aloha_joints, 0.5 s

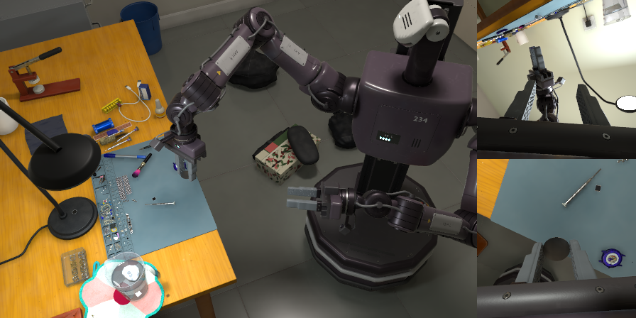R joints -3 132 -2 85 -72 41 -62, 445 -541 101, 20 -1 -98, -35 -94 -6, 33. L joints 42 4 -43 105 -39 -15 26, 453 -242 121, 21 -98 1, 88 19 43, 52. Torso joints 404. Camera 1102 -105 1065, -59 -25 -77, -33 94 -5
[0.739, 0.076, -0.758, 1.831, -0.680, -0.262, 0.455, 0.47, -0.051, 2.309, -0.037, 1.490, -1.265, 0.723, -1.088, 0.30, 0.404]

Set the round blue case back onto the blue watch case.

[0.715, 0.121, -0.733, 1.891, -0.705, -0.254, 0.482, 0.47, -0.104, 2.355, -0.309, 1.398, -1.262, 0.838, -0.924, 0.29, 0.404]
